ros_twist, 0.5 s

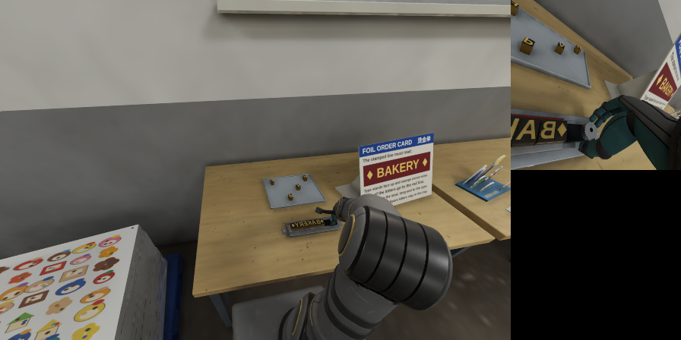R 368 -238 39, 0 1 -100, 76 -65 0, 32, tips 12 17 105, 20 62 105, 6 62 106. Base. Camera 23 143 625, 76 -14 -63, -18 -98 0

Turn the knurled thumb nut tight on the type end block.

twist: {linear: {x: 0.001, y: -0.001, z: 0.001}, angular: {x: 0.00, y: -0.01, z: 0.69}}
gripper: {position: 0.032}
thumb: {thumb_x: 0.000, thumb_y: 0.000, thumb_z: 0.000}
index: {index_x: 0.000, index_y: 0.000, index_z: 0.000}
middle: {middle_x: 0.000, middle_y: 0.000, middle_z: 0.000}
cmd_vel: {linear: {x: 0.000, y: 0.000}, angular: {z: 0.000}}
